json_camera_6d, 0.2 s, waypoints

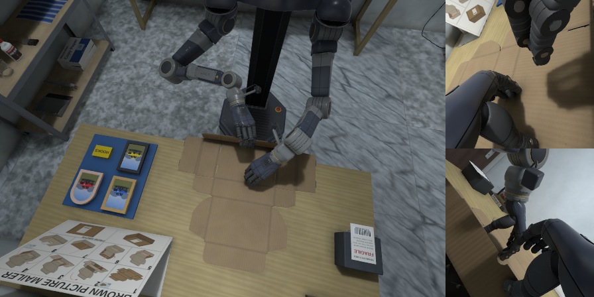R 95 -34 858, 3 85 52, 35 48 -81, 59, tips 14 11 125, 21 85 126, 4 85 125, -12 86 122, -27 88 109. L 142 91 881, 3 39 92, 90 -41 15, 77, tips 13 -2 126, 21 -94 126, 4 -94 125, -12 -99 122, -28 -99 105. Base. Camera 1668, -2 -39 -92
{"right": {"position": [0.095, -0.034, 0.858], "rotation": [0.937, -0.203, 0.285, 0.349, 0.479, -0.805], "gripper": 0.059, "thumb": [0.014, 0.011, 0.125], "index": [0.021, 0.085, 0.126], "middle": [0.004, 0.085, 0.125], "ring": [-0.012, 0.086, 0.122], "little": [-0.027, 0.088, 0.109]}, "left": {"position": [0.142, 0.091, 0.881], "rotation": [-0.438, -0.822, 0.362, 0.898, -0.412, 0.151], "gripper": 0.077, "thumb": [0.013, -0.002, 0.126], "index": [0.021, -0.094, 0.126], "middle": [0.004, -0.094, 0.125], "ring": [-0.012, -0.099, 0.122], "little": [-0.028, -0.099, 0.105]}, "base": [0.000, 0.000, 0.000]}

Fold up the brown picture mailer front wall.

{"right": {"position": [0.091, -0.007, 0.865], "rotation": [0.935, -0.209, 0.285, 0.353, 0.499, -0.791], "gripper": 0.052, "thumb": [0.014, 0.018, 0.124], "index": [0.021, 0.085, 0.126], "middle": [0.004, 0.085, 0.125], "ring": [-0.012, 0.086, 0.122], "little": [-0.027, 0.088, 0.109]}, "left": {"position": [0.143, 0.094, 0.889], "rotation": [-0.440, -0.825, 0.356, 0.898, -0.414, 0.150], "gripper": 0.083, "thumb": [0.015, 0.001, 0.125], "index": [0.021, -0.096, 0.125], "middle": [0.004, -0.097, 0.125], "ring": [-0.012, -0.100, 0.122], "little": [-0.028, -0.100, 0.105]}, "base": [0.000, 0.000, 0.000]}
